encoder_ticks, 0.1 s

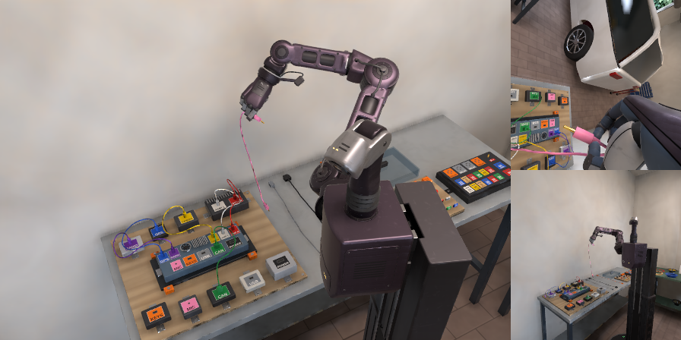R joints 52 137 -44 107 150 -68 -87, 253 -443 544, 33 -26 -91, 53 85 -5, 0, tips 14 31 90, 16 45 91, 5 38 53, -8 36 47, -18 35 43. Torso joints 851. Base. Camera 279 673 1311, -2 -76 -65, -100 7 -6
2644,3604,1545,3270,3755,1271,1054,0,14,31,90,16,45,91,5,38,53,-8,36,47,-18,35,43,851,0,0,2048

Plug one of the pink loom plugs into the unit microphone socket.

2630,3543,1620,3298,3690,1333,1190,0,16,43,84,18,34,84,5,37,53,-9,36,47,-18,34,43,852,0,0,2048
